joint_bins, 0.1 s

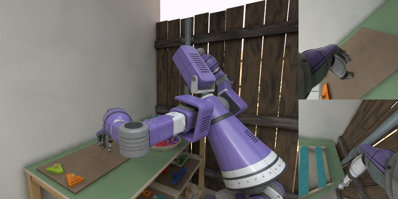R joints 169 62 -81 84 -104 115 -138, 474 -409 436, 0 0 -100, 87 -50 0, 96, tips 15 -12 123, 21 106 124, 4 106 125, -13 107 122. L joints 136 101 -100 124 68 -60 35, 441 410 90, 1 0 -100, -100 -10 -1, 39, tips 15 -20 125, 24 -74 126, 6 -74 125, -10 -40 66. Torso joints 300. Base. Camera -342 800 469, 74 -66 -14, -67 -74 -2

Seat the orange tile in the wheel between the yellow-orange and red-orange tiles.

128 128 128 128 128 128 128 255 128 128 128 128 128 128 128 128 128 128 128 128 130 132 128 122 120 120 142 103 128 128 128 128 128 128 128 128 128 128 128 128 128 128 128 128
